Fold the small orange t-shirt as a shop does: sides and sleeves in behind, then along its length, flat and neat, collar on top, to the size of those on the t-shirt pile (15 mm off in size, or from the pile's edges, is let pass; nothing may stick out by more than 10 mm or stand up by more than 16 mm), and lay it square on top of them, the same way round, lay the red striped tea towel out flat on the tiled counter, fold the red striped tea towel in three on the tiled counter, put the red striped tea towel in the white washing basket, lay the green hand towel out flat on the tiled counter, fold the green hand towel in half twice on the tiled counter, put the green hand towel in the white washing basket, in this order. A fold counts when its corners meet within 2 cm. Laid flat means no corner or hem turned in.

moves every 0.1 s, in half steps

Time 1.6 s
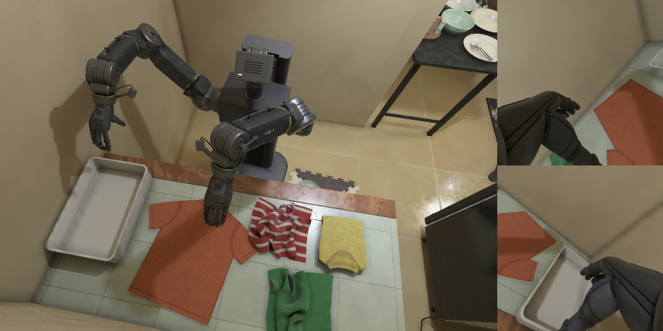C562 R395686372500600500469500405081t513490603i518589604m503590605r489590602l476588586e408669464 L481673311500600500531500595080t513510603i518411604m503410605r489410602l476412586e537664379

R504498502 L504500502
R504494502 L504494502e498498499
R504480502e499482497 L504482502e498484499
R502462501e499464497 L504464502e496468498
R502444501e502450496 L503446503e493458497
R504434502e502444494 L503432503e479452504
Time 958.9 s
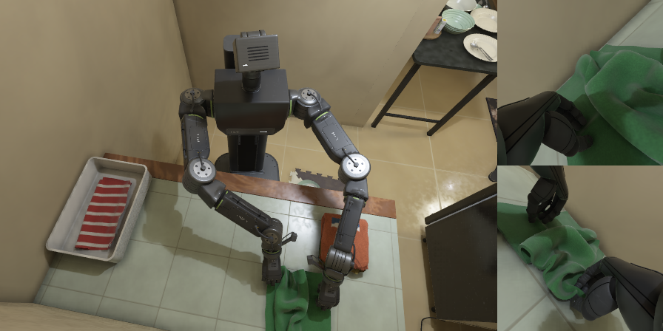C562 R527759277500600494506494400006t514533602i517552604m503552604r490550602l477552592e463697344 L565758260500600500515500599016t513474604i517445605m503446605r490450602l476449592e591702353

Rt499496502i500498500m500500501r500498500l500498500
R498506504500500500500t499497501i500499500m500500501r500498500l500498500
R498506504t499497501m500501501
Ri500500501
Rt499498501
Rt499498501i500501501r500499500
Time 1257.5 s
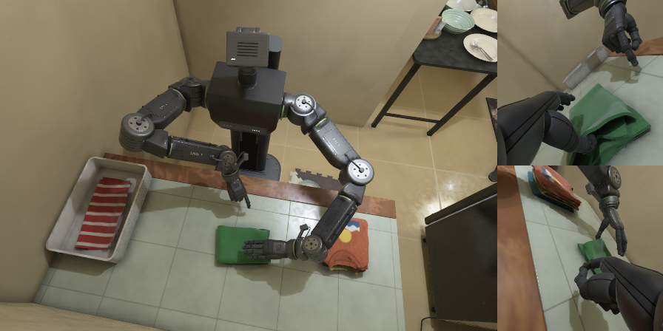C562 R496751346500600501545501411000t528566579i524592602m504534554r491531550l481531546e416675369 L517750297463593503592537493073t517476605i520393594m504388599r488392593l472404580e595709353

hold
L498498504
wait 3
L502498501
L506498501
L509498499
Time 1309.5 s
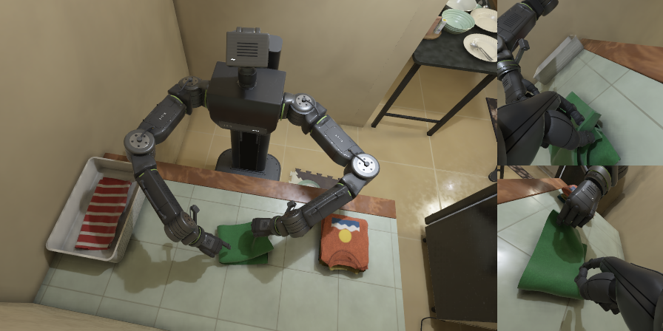C562 R474745298494600502594506466000t528566579i524592602m504534554r491531550l481531546e415691366 L514748314495600501599505487000t516472606i517460599m504466553r492468549l482469546e597702354

L497494492
L498496490
L497496488
L497498488
L497498486
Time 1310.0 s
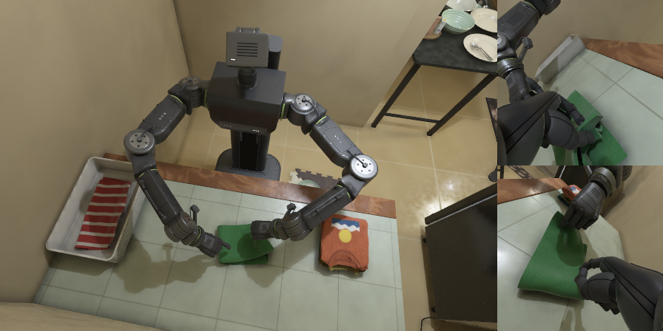C562 R474745298494600502594506466000t528566579i524592602m504534554r491531550l481531546e415691366 L513747312495600501599505487000t516472606i517460599m504466553r492468549l482469546e596702352

L497500486
L498502484
L498504484
L499506487
L499506491
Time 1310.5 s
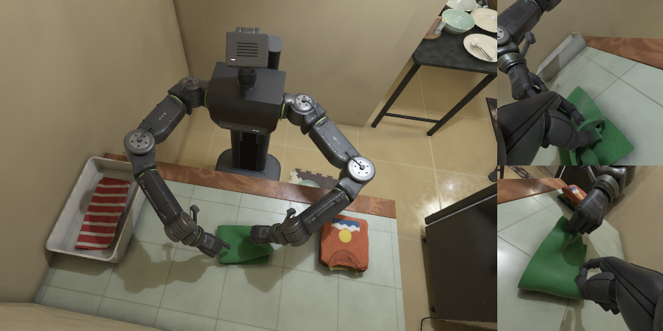C562 R474745298494600502594506466000t528566579i524592602m504534554r491531550l481531546e415691366 L513748308495600501599505487000t516472606i517460599m504466553r492468549l482469546e593703351

L502506496
L502508501
L502510501
L501512503
L501512503
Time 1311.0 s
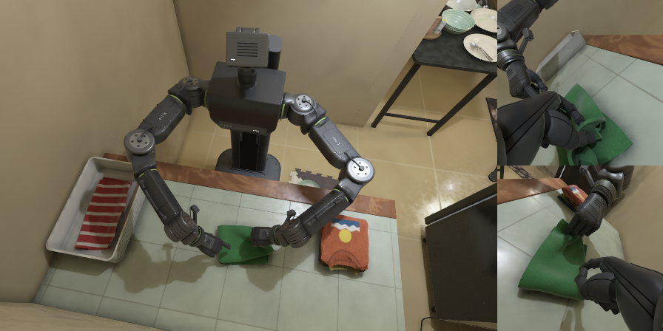C562 R474745298494600502594506466000t528566579i524592602m504534554r491531550l481531546e415691366 L513750307495600501599505487000t516472606i517460599m504466553r492468549l482469546e593704351

L502512505
L502512505
hold
hold
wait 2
L499498506
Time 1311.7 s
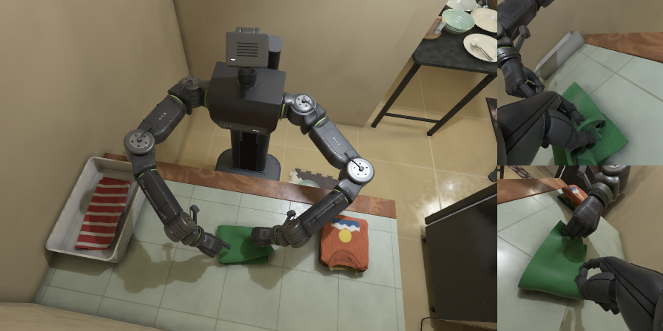C562 R474745298494600502594506466000t528566579i524592602m504534554r491531550l481531546e415691366 L514752308495600501599505487000t516472606i517460599m504466553r492468549l482469546e594705351

L501498509
L502498512
L503498514
L503498514
L503498514
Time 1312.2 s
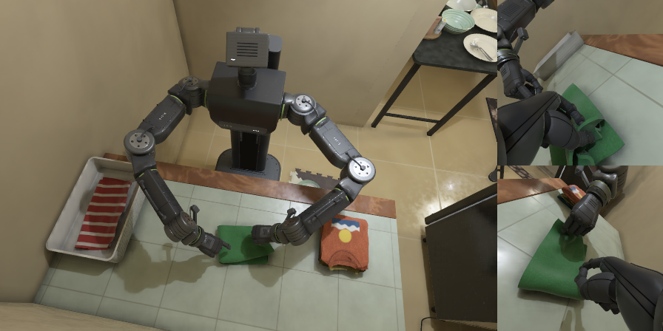C562 R474745298494600502594506466000t528566579i524592602m504534554r491531550l481531546e415691366 L514752310495600501599505487000t516472606i517460599m504466553r492468549l482469546e595705352

L503498514
L502498516
L502500516
L502502516
L503504514
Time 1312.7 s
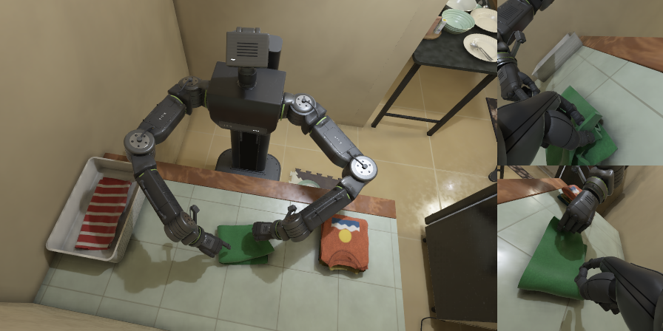C562 R474745298494600502594506466000t528566579i524592602m504534554r491531550l481531546e415691366 L515752313495600501599505487000t516472606i517460599m504466553r492468549l482469546e597705353

L501504513
L499504513
L500504511e500498500
L499502508e500496500
Le500498500
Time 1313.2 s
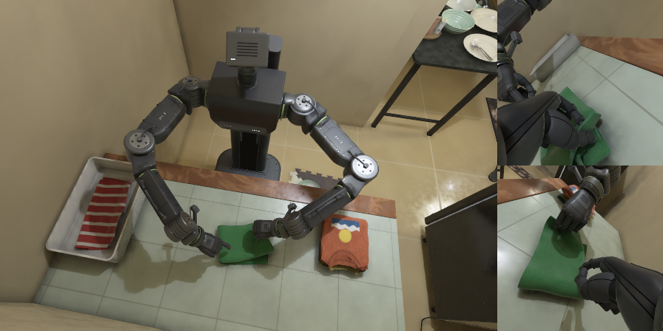C562 R474745298494600502594506466000t528566579i524592602m504534554r491531550l481531546e415691366 L515754314495600501599505487000t516472606i517460599m504466553r492468549l482469546e598705354

L498500504
hold
hold
hold
Lt500509499i500503501
Lt500514499
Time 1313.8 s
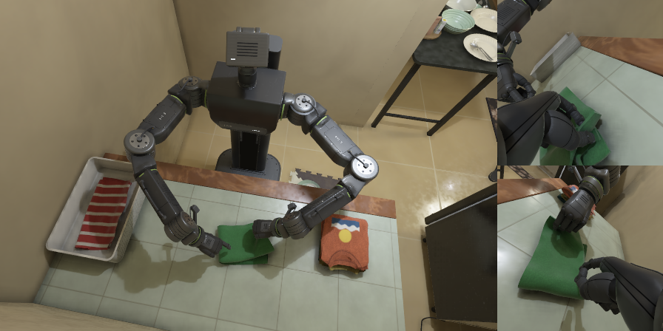C562 R474745298494600502594506466000t528566579i524592602m504534554r491531550l481531546e415691366 L515754315495600501599505487000t516474606i517461600m504466553r492468549l482469546e598705354

Li500501501
Lt500508499i500498501
Li500498501
Li500499501
hold
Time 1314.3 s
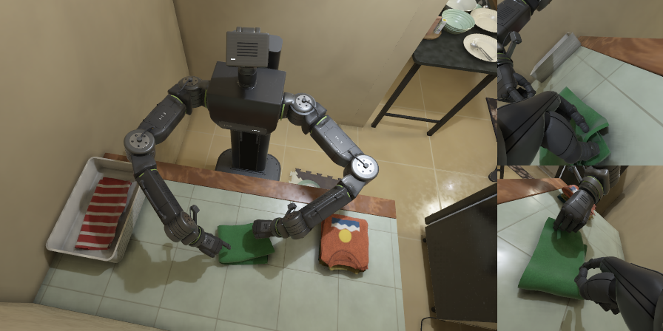C562 R474745298494600502594506466000t528566579i524592602m504534554r491531550l481531546e415691366 L515754315495600501599505487011t516487604i517460602m504466553r492468549l482469546e598705354

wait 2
L501488503
L503476503
L504468502499500502500
L507466499498500504500
L516468494499498506500
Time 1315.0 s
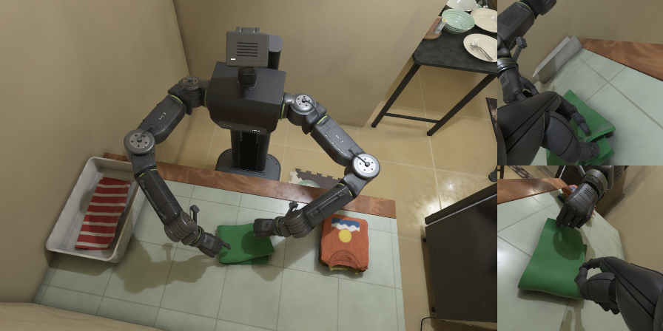C562 R474745298494600502594506466000t528566579i524592602m504534554r491531550l481531546e415691366 L516749315494600501599506487011t516487604i517460602m504466553r492468549l482469546e599704355

L524470489502498512500
L525476487502498512500
L517486492
L508492497
hold
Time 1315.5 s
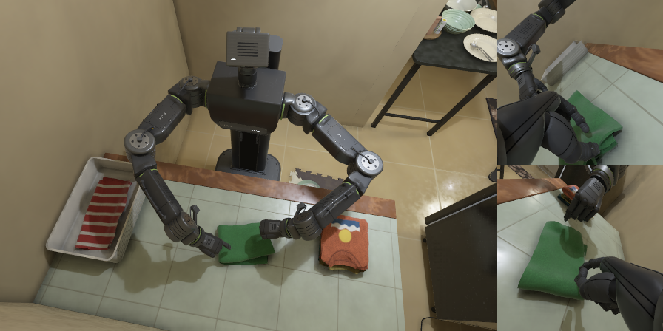C562 R474745298494600502594506466000t528566579i524592602m504534554r491531550l481531546e415691366 L520745312488599501599512489011t516487604i517460602m504466553r492468549l482469546e601704357

hold
Lt501489500i500488503m500501506r500501506l501500505
Li500491502m501499508r500500508l501499507
Li499486504m501499508r499500508l501499507
Li500485503m500498509r498499508l498499507
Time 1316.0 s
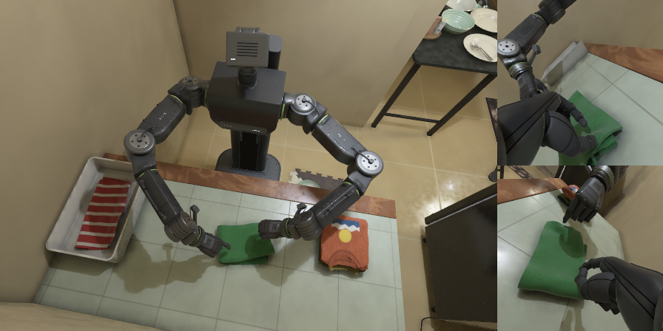C562 R474745298494600502594506466000t528566579i524592602m504534554r491531550l481531546e415691366 L520745312488599501599512489008t517477605i517447606m505466562r492469558l483468553e601704357

Li500485502m499497508r498498508l498499507
Li501484501m499497509r499497509l499498507
Li501484500m500496509r500496509l500497507
Li501484499m500495509r500495508l500496507
Li501485497m500494508r500495508l500495507
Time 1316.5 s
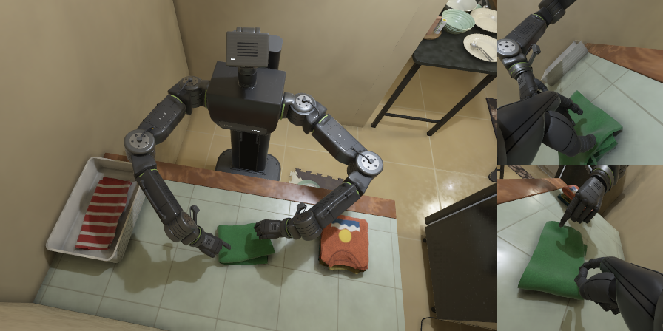C562 R474745298494600502594506466000t528566579i524592602m504534554r491531550l481531546e415691366 L520745312488599501599512488024t517477604i518420607m504460577r490463572l481464565e601704357

Li501485496m500493508r500494508l500495507
Li501485495m500492508r500493508l500494506
Li501485494m500492507r500492507l499493506
Li500489494m500491507r500491507l500493506
Li500493495m500490506r500491506l499492505
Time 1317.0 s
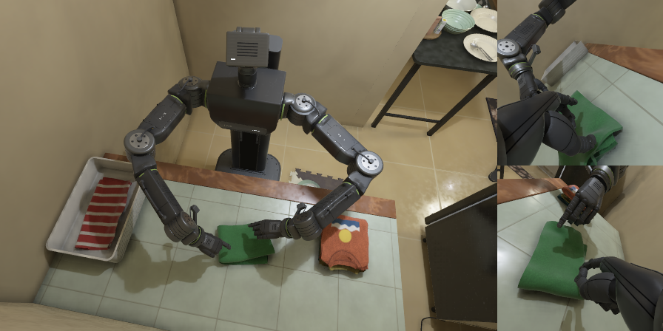C562 R474745298494600502594506466000t528566579i524592602m504534554r491531550l481531546e415691366 L520745312488599501599512488040t517477604i519400599m504447589r490451585l480454576e601704357

L502498501i500494496m500489505r500490506l499491504
L511496496501498503500m499489505r500489505l499491504
L518494493500496504500i501494496m499488504r499489504l499490503
L524494491499496506500i501494496m500488503r499488503l499490502
L527494488499494506500m500487502r499488502l499490502
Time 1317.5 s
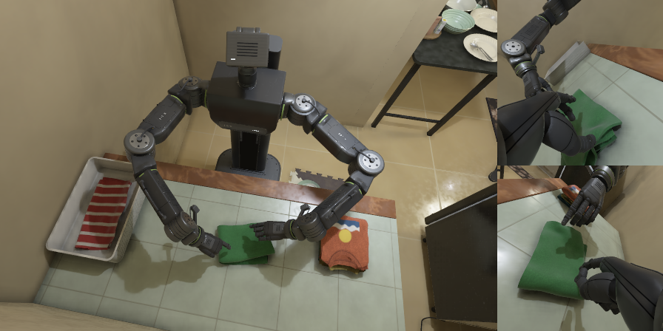C562 R474745298494600502594506466000t528566579i524592602m504534554r491531550l481531546e415691366 L523745311486599501598514490052t517476604i520394595m504428596r489434592l478439581e603704358

L528496486501494509500i500498498m500487501r500487502l499492501
L528496486501494509500m500489501r500490501l499494501
L528498486501494509500m500492501r500493501l499495501
L526498485501494509500m500494502r500495502
L522498483501494509500m500495501r500496502l500497501
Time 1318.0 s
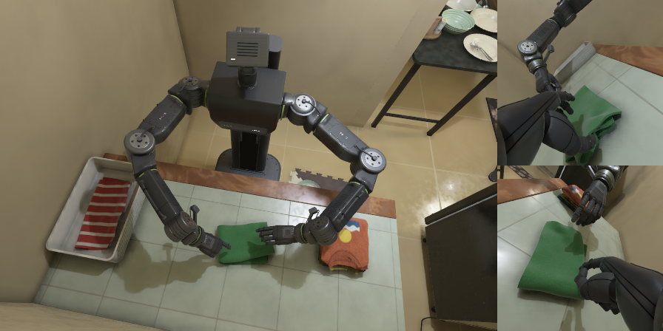C562 R474745298494600502594506466000t528566579i524592602m504534554r491531550l481531546e415691366 L528744307479598501598521495061t517477604i520393594m504413599r489419595l477430583e606706361

L520500483501492509500m500495501r500496502l500497501
L520502483501492509500m500495501r500495501l500497501
L519506482501492509500m500496501r499495501l500497501
L517508481498490510500m500496501r499495501l500497501
L512512481500490511500m500496501r500495501l499497501
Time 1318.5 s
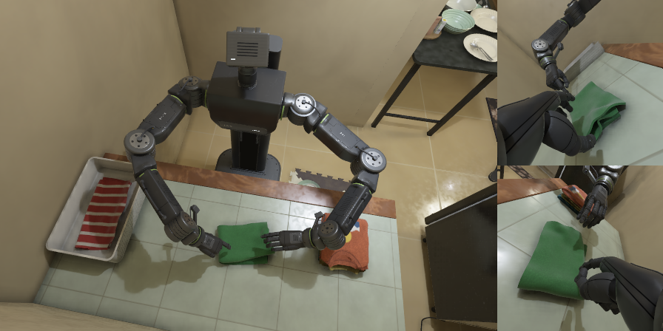C562 R474745298494600502594506466000t528566579i524592602m504534554r491531550l481531546e415691366 L532745303472596500596528501064t517476605i520393594m504405600r488412597l477424585e607708362

L512516481500490511500m500496501r500495500l499496501
L507516483501492509500m500496500r500495500l499496500
L504518486499492508500m500495500r500495500l500496500
L498516490m500495500r500496500l499496500
L493520495m500495500r500495500l499496500
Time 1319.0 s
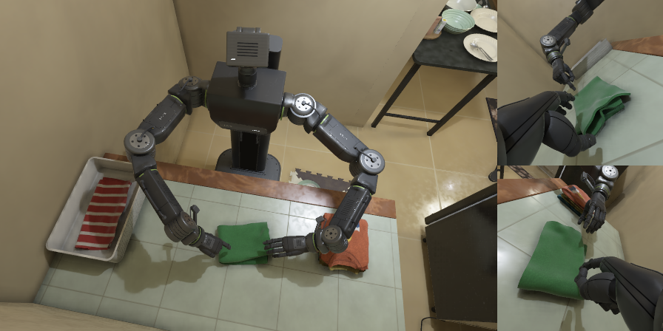C562 R474745298494600502594506466000t528566579i524592602m504534554r491531550l481531546e415691366 L534749299466594498594534506068t517476605i520393594m504398601r488404597l476418585e607710363

L490520498m500495499r499495499l499496499
L489522500m500495499r499495499l499495499
L491516501m500495499r499495498
L493510501m500496499r500495498l499496499
Lm500496499r500496498l499496498e494496493
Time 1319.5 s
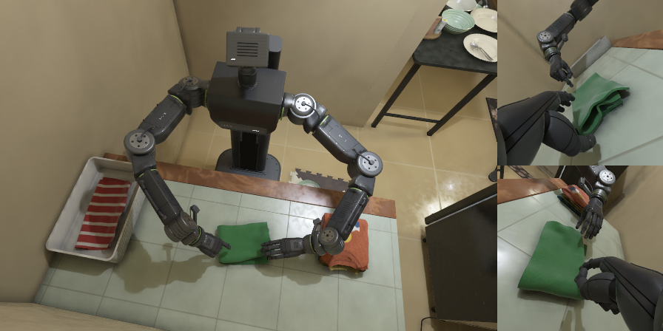C562 R474745298494600502594506466000t528566579i524592602m504534554r491531550l481531546e415691366 L532753298466594498594534506072t517476604i520393594m503390599r487395595l474410584e606712362

Lr500496499l499495498
Lr500497499l499496498
Ll499495497
hold
hold
hold
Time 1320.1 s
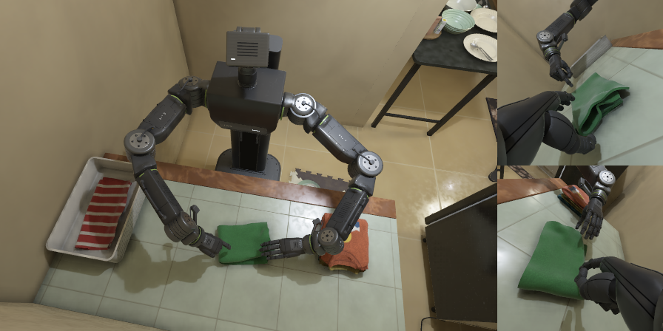C562 R474745298494600502594506466000t528566579i524592602m504534554r491531550l481531546e415691366 L532753298466594498594534506074t517477605i520393594m503387599r487392594l472403579e606711362

L497498503
L493500501t500499500
L488502502
L487504501
L487504501
L487504501499500502500
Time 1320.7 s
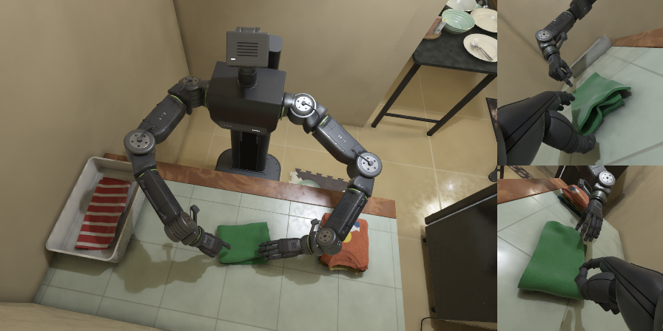C562 R474745298494600502594506466000t528566579i524592602m504534554r491531550l481531546e415691366 L530754298466594498594534506073t517476605i520393594m503387599r487392594l472403579e605712361

L485502500
L484500502
L484500502
L484500502
L484498502
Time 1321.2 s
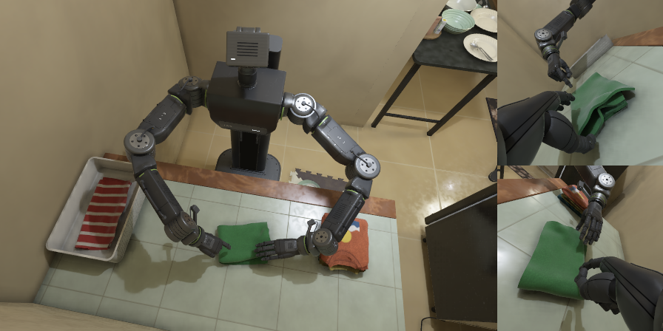C562 R474745298494600502594506466000t528566579i524592602m504534554r491531550l481531546e415691366 L527754298465594498594535506073t517476605i520393594m503387599r487392594l472403579e603713360

L485498500
L485498500
L485498500
L485498500
L485496500
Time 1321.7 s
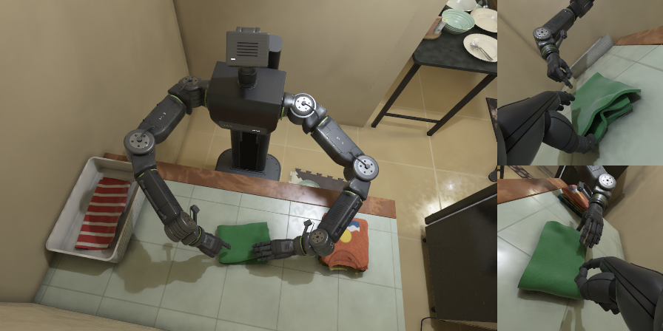C562 R474745298494600502594506466000t528566579i524592602m504534554r491531550l481531546e415691366 L524754297465594498594535506073t517476605i520393594m503387599r487392594l472403579e602713359

L485496500
L486494496
L491492496
L493490495
L496490494
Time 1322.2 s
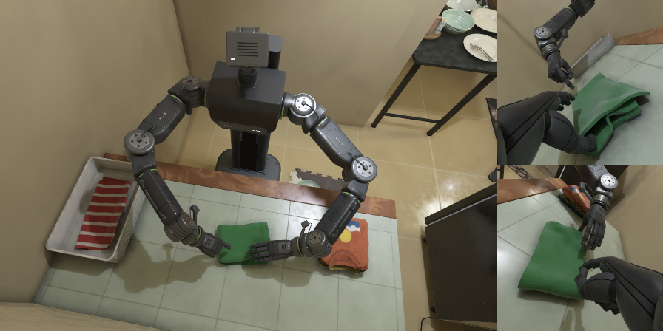C562 R474745298494600502594506466000t528566579i524592602m504534554r491531550l481531546e415691366 L522754297465594498594535506073t517476605i520393594m503387599r487392594l472403579e600713357

hold
L496494498
L497496501
hold
hold
L499496502
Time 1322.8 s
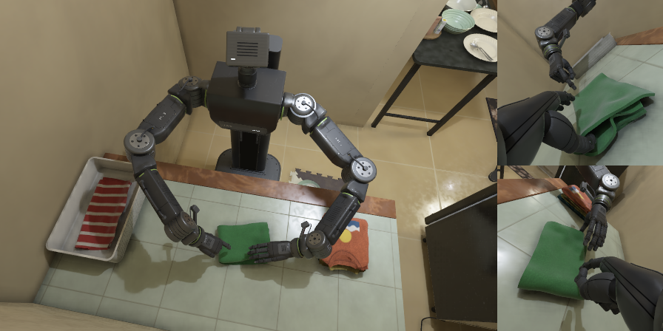C562 R474745298494600502594506466000t528566579i524592602m504534554r491531550l481531546e415691366 L521753296465594498594535506073t517476605i520393594m503387599r487392594l472403579e600713357

L499492502
L498490499
L498488499
L498488499501498498500
L498488499
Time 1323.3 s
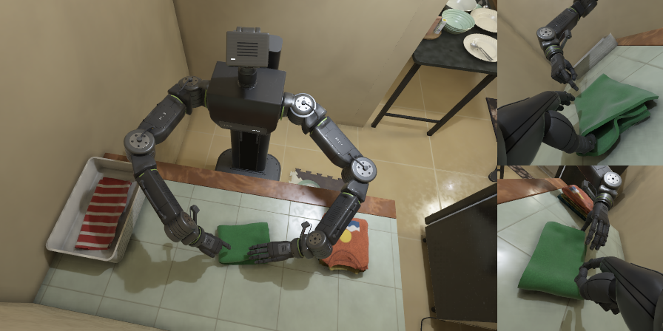C562 R474745298494600502594506466000t528566579i524592602m504534554r491531550l481531546e415691366 L521751295466594498594534506073t517476605i520393594m503387599r487392594l472403579e599712356

L497488501
L497490501
hold
hold
hold
Lt498519500i499505504
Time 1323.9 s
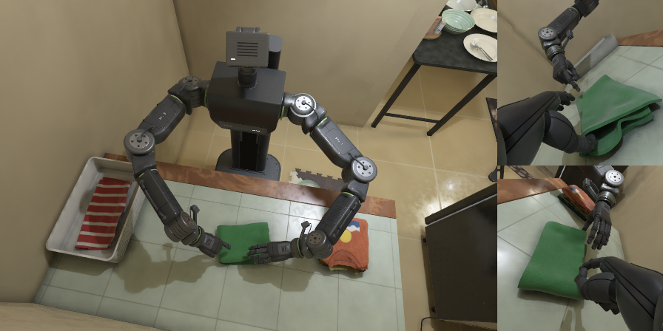C562 R474745298494600502594506466000t528566579i524592602m504534554r491531550l481531546e415691366 L521749295466594498594534507073t517476605i520393594m503387599r487392594l472403579e599711356

Lt499506500
Lt501489499i499514507
Li500514507
Li502515506
Li503515504
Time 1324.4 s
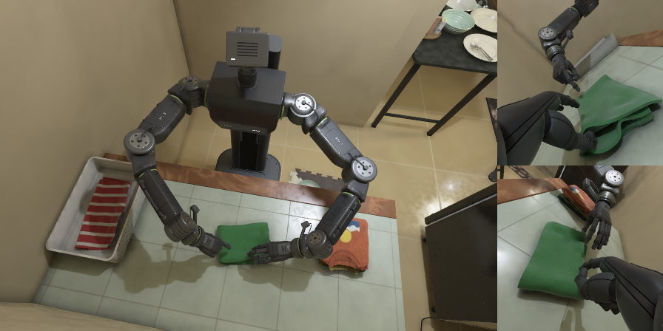C562 R474745298494600502594506466000t528566579i524592602m504534554r491531550l481531546e415691366 L521749295466594498594534507061t517472604i519408603m503387599r487392594l472403579e599711356

Lt500499500i502516504
Li500516502
Li498515501
Li498515500
Lt500501500i498515498
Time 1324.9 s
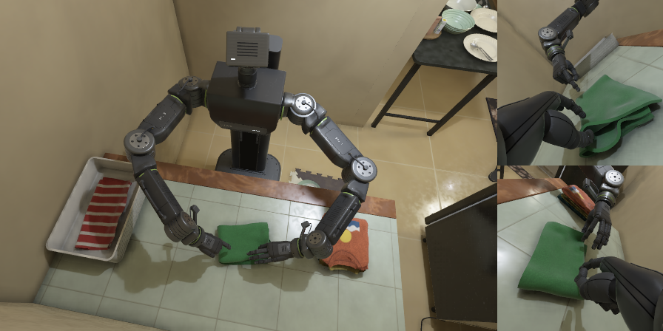C562 R474745298494600502594506466000t528566579i524592602m504534554r491531550l481531546e415691366 L521749295466594498594534507045t518469604i520435607m503387599r487392594l472403579e599711356

Li499515497
Lt500502501i499515496
Li498514495
Li498514494
Li499512493
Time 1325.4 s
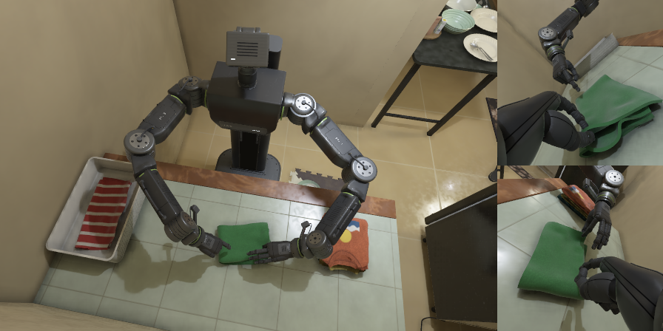C562 R474745298494600502594506466000t528566579i524592602m504534554r491531550l481531546e415691366 L521749295466594498594534507037t517472605i517458601m503387599r487392594l472403579e599711356

Li499510494
Li499508494
hold
Li498506495
Li500506495
